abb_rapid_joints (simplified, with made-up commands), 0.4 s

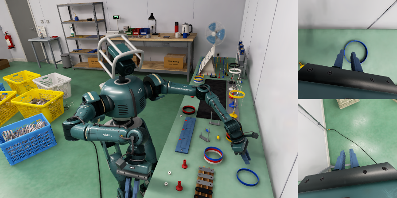R joints 107 30 -97 67 73 -96 83, 630 -286 275, 30 -40 -87, -77 -64 2, 15. L joints 89 41 -104 62 73 -57 53, 673 373 79, 45 19 -87, 39 -92 0, 22. Torso joints 361. Base. Camera 1049 -444 887, -75 46 -47, 55 84 -6
T_ROB_R: MoveAbsJ [107.1,30.0,-97.2,67.0,72.9,-95.8,83.2], v10, fine, tool0;
T_ROB_R: g_MoveTo 14.9;
T_ROB_L: MoveAbsJ [89.1,40.8,-103.8,61.8,72.5,-56.9,52.9], v10, fine, tool0;
T_ROB_L: g_MoveTo 22.1;
Set_torso [361.1];
Set_base [0.0,0.0,0.0];

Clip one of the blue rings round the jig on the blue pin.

T_ROB_R: MoveAbsJ [107.1,29.9,-97.2,66.9,72.9,-95.8,83.1], v10, fine, tool0;
T_ROB_L: MoveAbsJ [88.2,39.9,-105.3,59.4,73.6,-54.6,52.1], v30, fine, tool0;
